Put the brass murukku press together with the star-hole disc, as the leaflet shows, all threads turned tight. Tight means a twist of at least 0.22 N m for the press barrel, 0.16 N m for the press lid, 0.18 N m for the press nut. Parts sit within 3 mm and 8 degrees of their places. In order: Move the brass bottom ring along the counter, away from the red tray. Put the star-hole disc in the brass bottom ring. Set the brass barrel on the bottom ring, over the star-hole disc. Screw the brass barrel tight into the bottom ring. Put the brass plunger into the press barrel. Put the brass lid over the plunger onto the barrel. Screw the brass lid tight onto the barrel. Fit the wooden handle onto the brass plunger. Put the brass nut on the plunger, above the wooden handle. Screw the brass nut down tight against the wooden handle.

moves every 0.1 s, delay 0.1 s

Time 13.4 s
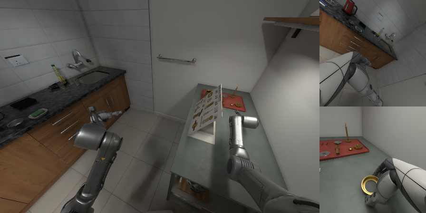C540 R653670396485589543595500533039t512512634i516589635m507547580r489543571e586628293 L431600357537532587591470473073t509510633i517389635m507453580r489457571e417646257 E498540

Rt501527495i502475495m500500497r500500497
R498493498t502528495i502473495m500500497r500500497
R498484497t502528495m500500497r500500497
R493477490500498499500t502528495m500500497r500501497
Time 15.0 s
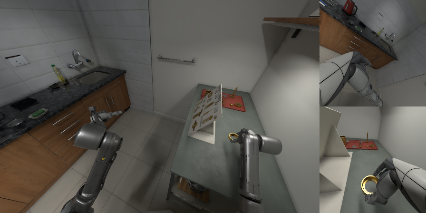C540 R620654350472589535577499564038t513514634i517587636m507548568r489546560e580649245 L431600358537532587591470473073t509510633i517389635m507453580r489457571e417646258 E498540

R470496459500490501500t502528495e498500456
R474497465500491501500t502528495e509495456
R478498470499492501500t502528495e511492461
R483499475499494502500t502528495e505494471
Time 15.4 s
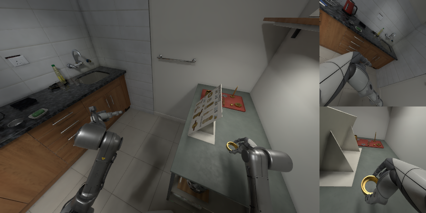C540 R608652334468589531567498574038t513514634i517587636m507548568r489546560e581648225 L431600358537532587591470473073t509510633i517389635m507453580r489457571e417646258 E498540

R487499481500495501500t502528495
R491499488t502528495
R495498495500498501500t502528495
Rt502528495
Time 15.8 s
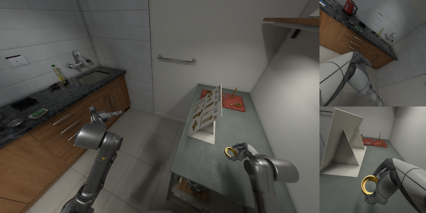C540 R602652326465589528562499579038t513514634i517587636m507548568r489546560e581647216 L431600358537532587591470473073t509510633i517389635m507453580r489457571e417646258 E498540

R500499499t502528495
Rt502528495
Rt502528495
Rt502528495 E502500
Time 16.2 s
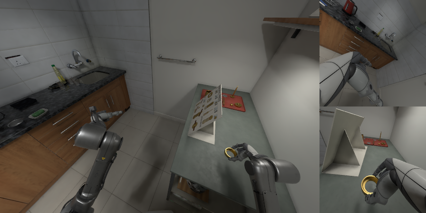C540 R602652325464589528561500579038t513514634i517587636m507548568r489546560e581647215 L431600358537532587591470473073t509510633i517389635m507453580r489457571e417646258 E498540

Rt502528495 E519504
Rt502528495 E548510
Rt502528495 E581517
Rt502528495 E604521
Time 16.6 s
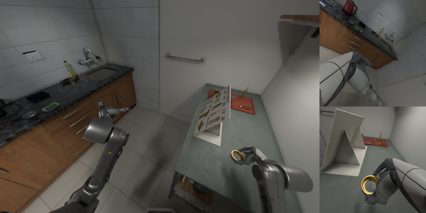C541 R612652314467589531569500572038t513514634i517587636m507548568r489546560e579646207 L445600364546532583588470463073t509510633i517389635m507453580r489457571e420646266 E504541

Rt502528495 E608522
Rt502528495 E591519
Rt502528495 E559512
Rt502528495
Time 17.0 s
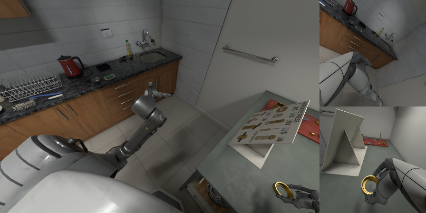C546 R636650260483589542593500537038t513514634i517587636m507548568r489546560e563644176 L505598375576532557565470430073t509510633i517389635m507453580r489457571e442644296 E528546

Rt502528495
Rt502528495
Rt502528495
Rt502528495
Rt502528495
Rt502528495
Rt503528495 L499498500501500500500
Rt503528495 L501495502503501501500
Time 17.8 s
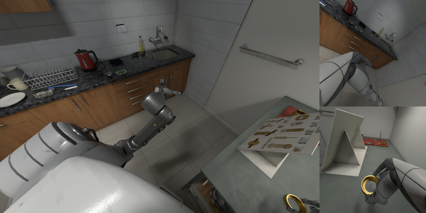C547 R638650251486589543595500531038t513514634i517587636m507548568r489546560e559644172 L515598374579532552560470426073t509510633i517389635m507453580r489457571e447644299 E532547

Rt503528495 L504491504506503502500e493496510
Rt503528495 L507486505509504502500e488493516
Rt503528495 L509481507512506503500e485491520
Rt503528495 L512477508515508504500e482488524
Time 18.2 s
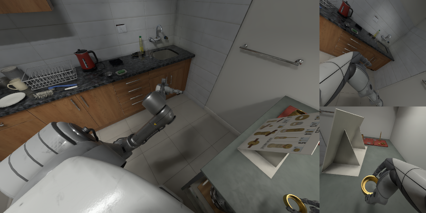C547 R638650251486589543595500531038t513514634i517587636m507548568r489546560e559644172 L518593376581529551558480421073t509510633i517389635m507453580r489457571e443641306 E532547

Rt503528495 L514475507517509506500e478484528
Rt503528495 L516473506520510507500e475480532
Rt503528495 L518471505522512508500e471475534
Rt503528495 L520471503524514509500e469469536
